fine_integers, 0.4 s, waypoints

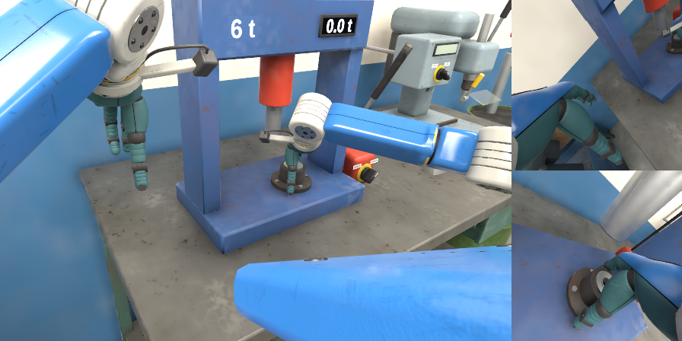R 738 -174 916, 4 3 -100, 82 -58 2, 92, tips 14 -6 125, 21 101 126, 4 101 125. L 576 210 1112, 0 0 -100, -100 0 0, 96, tips 15 12 123, 21 -106 124, 4 -106 125. Camera 124 273 1331, 77 -44 -47, -48 -88 4
73756,-17400,91588,-27830,-14388,-847,9182,1441,-582,12451,2065,10066,12581,415,10134,12531,57608,20951,111226,22199,-22187,-31,9600,1523,1197,12310,2117,-10565,12424,411,-10618,12530

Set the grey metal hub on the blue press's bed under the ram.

75273,-14818,92065,-26601,-13736,-4671,7612,1547,1626,12652,2049,8895,12805,515,9034,12631,57498,20959,111281,22210,-22197,-13,9600,1523,1198,12310,2116,-10565,12424,411,-10618,12530
